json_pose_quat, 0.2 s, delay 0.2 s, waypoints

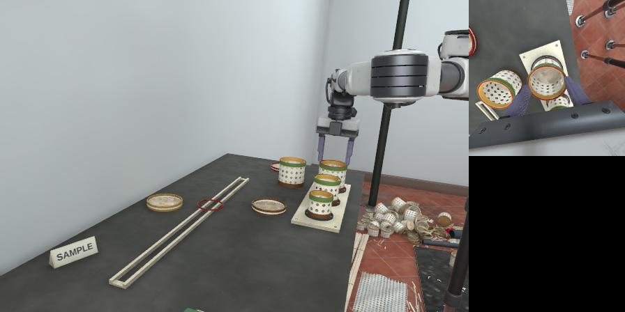R 529 -17 100, 0 0 -100, -100 9 0, 67. Base. Camera 434 1045 357, 35 -90 -25, -93 -37 5
{"arm": {"position": [0.529, -0.017, 0.100], "rotation": [0.002, -0.674, 0.738, 0.001], "gripper": 0.067}, "base": [0.000, 0.000, 0.000]}

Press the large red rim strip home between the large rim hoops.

{"arm": {"position": [0.529, -0.017, 0.087], "rotation": [-0.001, -0.675, 0.738, 0.000]}, "base": [0.000, -0.001, 0.000]}
